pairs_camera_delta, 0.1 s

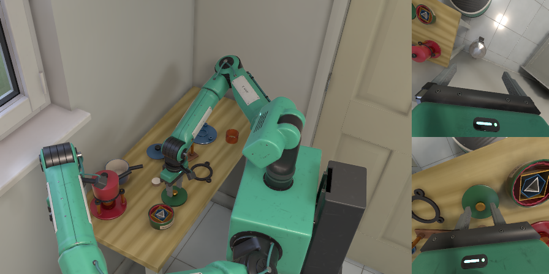R -119 198 1792, -5 75 66, -58 52 -63, 46. L -347 207 1232, -4 74 67, -26 64 -73, 110. Base. Camera 2193, 4 -74 -67

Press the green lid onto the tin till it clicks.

R: position x=-1 y=+12 z=+11 rotation rx=+0.5 ry=-0.3 rz=-0.4 | L: position x=+0 y=+0 z=+0 | base forward=+0 left=+0 turn_left=+0.0
